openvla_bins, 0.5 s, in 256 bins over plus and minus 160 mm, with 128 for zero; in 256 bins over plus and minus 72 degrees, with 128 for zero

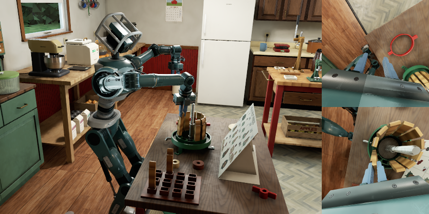R 118 38 1604, -7 86 51, 95 -10 30, 11. L 101 -195 2082, -1 94 33, 60 28 -75, 44. Base. Camera 799, 2 -94 -34

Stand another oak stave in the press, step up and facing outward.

131 137 134 127 128 129 0 128 128 128 128 128 128 101 128 128 128
